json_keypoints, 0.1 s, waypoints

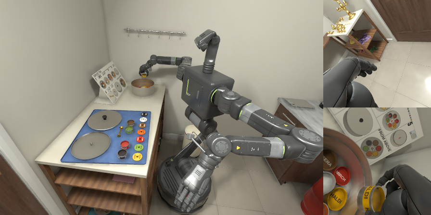R 144 -747 159, -20 -36 -91, 87 -49 0, 31, tips 15 15 124, 16 78 125, 6 45 62, -10 43 56, -22 42 51. L 377 451 168, 0 0 -100, -94 -34 0, 96, tips 15 12 123, 21 -106 124, 4 -106 125, -13 -107 122, -28 -104 102. Base. Camera 620 681 747, -37 -75 -55, -91 41 5
{"right": {"points": [167.9, -703.8, 268.4, 121.8, -734.7, 159.0, 166.2, -759.5, 159.1], "thumb": [14.8, 15.3, 124.2], "index": [15.8, 77.5, 125.4], "middle": [6.4, 44.8, 62.5], "ring": [-10.1, 42.6, 56.0], "little": [-21.7, 41.7, 51.1]}, "left": {"points": [376.5, 451.9, 288.4, 322.1, 431.9, 168.4, 431.3, 471.1, 168.4], "thumb": [15.1, 12.0, 123.1], "index": [21.1, -105.7, 124.2], "middle": [4.0, -106.2, 125.3], "ring": [-12.5, -106.9, 121.6], "little": [-28.1, -104.4, 102.2]}, "base": [0.0, 0.0, 0.000]}

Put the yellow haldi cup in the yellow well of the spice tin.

{"right": {"points": [165.6, -709.6, 254.5, 125.9, -744.9, 145.5, 156.8, -762.5, 145.7], "thumb": [16.1, 37.0, 120.1], "index": [17.6, 56.9, 121.5], "ring": [-10.6, 42.2, 56.5], "little": [-21.2, 41.2, 51.8]}, "left": {"points": [376.5, 452.5, 287.8, 322.1, 432.4, 167.8, 431.2, 471.6, 167.8]}, "base": [-0.3, 0.3, 0.000]}
